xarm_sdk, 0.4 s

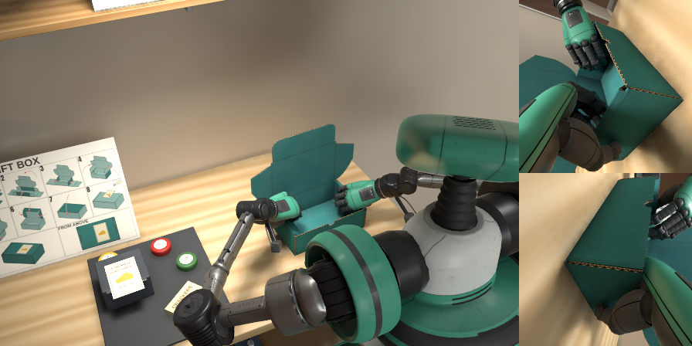R 521 -119 884, 71 0 -70, 0 100 0, 4, tips 14 38 124, 20 57 123, 5 58 124, -12 58 121, -28 59 110. L 510 94 914, 51 -11 -85, 0 99 -13, 30, tips 15 -23 124, 21 -70 125, 4 -67 125, -12 -63 121, -27 -65 109. Base. Camera -448 554 1912, 73 -30 -61, -41 -91 -4
right.set_servo_cartesian([520.7, -119.0, 884.1, -179.9, 45.3, 179.9])
right.set_gripper_position(39)
right.move_thumb(13.9, 37.7, 123.6)
right.move_index(20.4, 56.7, 123.4)
right.move_middle(4.5, 57.6, 124.1)
right.move_ring(-12.3, 58.4, 121.3)
right.move_little(-28.0, 59.2, 109.5)
left.set_servo_cartesian([510.4, 94.3, 914.4, -171.1, 30.2, -175.3])
left.set_gripper_position(267)
left.move_thumb(15.3, -23.4, 124.0)
left.move_index(21.0, -69.8, 125.1)
left.move_middle(3.7, -67.3, 124.9)
left.move_ring(-12.4, -63.2, 121.4)
left.move_little(-27.2, -65.2, 109.3)
base.move(0.0, 0.0, 0.0)

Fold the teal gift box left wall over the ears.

right.set_servo_cartesian([521.0, -120.8, 873.4, -180.0, 46.8, 180.3])
right.set_gripper_position(0)
right.move_thumb(17.7, 60.5, 113.7)
right.move_index(20.9, 50.5, 121.3)
right.move_middle(3.9, 53.1, 122.8)
right.move_ring(-12.1, 56.8, 120.8)
right.move_little(-28.0, 59.1, 109.5)
left.set_servo_cartesian([517.2, 92.9, 898.0, -182.4, 44.2, -181.2])
left.set_gripper_position(225)
left.move_thumb(15.4, -26.8, 124.2)
left.move_index(21.0, -67.8, 125.1)
left.move_middle(3.7, -67.4, 124.9)
left.move_ring(-12.4, -63.9, 121.4)
left.move_little(-27.9, -66.0, 109.2)
